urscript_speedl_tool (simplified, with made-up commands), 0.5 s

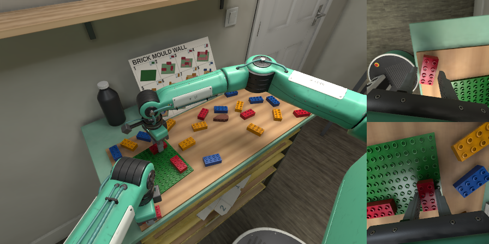R -121 562 447, 0 100 0, -62 0 79, 30. L -121 557 198, -1 100 0, -30 0 95, 44. Camera 600, -3 70 72, 100 4 0

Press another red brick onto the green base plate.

right: speedl(in_tool([0.000, 0.000, -0.008, -0.01, 0.00, 0.00]), a=5)
right: rq_move(208)
left: speedl(in_tool([0.001, 0.001, 0.024, 0.00, 0.00, 0.00]), a=5)
left: rq_move(210)
